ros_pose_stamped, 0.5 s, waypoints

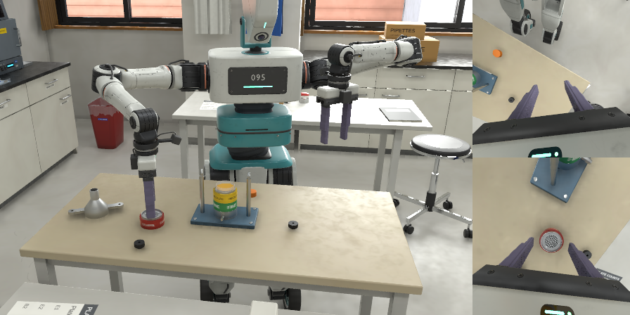R 489 -352 61, 0 0 -100, 100 9 0, 91. L 349 220 203, 0 0 -100, -42 91 0, 69. Base. Camera 1684 -201 693, -92 8 -38, 8 100 0
right_pose: {position: {x: 0.4894, y: -0.3520, z: 0.0609}, orientation: {x: -0.676, y: -0.737, z: 0.001, w: 0.001}}
right_gripper: {position: 0.0914}
left_pose: {position: {x: 0.3491, y: 0.2199, z: 0.2029}, orientation: {x: -0.214, y: 0.977, z: 0.001, w: 0.001}}
left_gripper: {position: 0.0689}
base: {forward: 0.0000, left: 0.0000, turn_left: 0.000}

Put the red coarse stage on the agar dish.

right_pose: {position: {x: 0.4897, y: -0.3519, z: 0.0195}, orientation: {x: -0.676, y: -0.737, z: 0.000, w: 0.001}}
left_pose: {position: {x: 0.3490, y: 0.2199, z: 0.2029}, orientation: {x: -0.214, y: 0.977, z: 0.001, w: 0.001}}
